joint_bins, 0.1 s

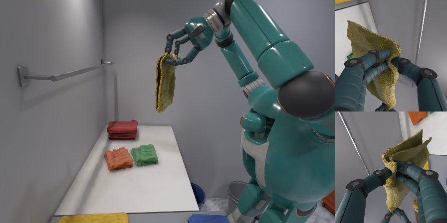R joints 152 57 -97 98 99 -77 -97, 492 -69 1349, 73 1 -68, -67 20 -71, 0, tips 0 -6 143, 12 10 145, -12 12 146. L joints 106 54 -36 93 -104 95 41, 545 101 1351, 70 -30 -65, 62 -20 76, 0, tips 0 8 143, 12 -9 145, -12 -8 145. Torso joints 478. Base. Camera 617 697 1356, -13 -95 -29, -99 11 6

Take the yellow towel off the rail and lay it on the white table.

128 131 126 137 127 125 140 0 128 128 128 128 128 128 128 128 128 124 126 128 131 130 126 127 1 128 128 128 128 128 128 128 128 128 128 128 128 128
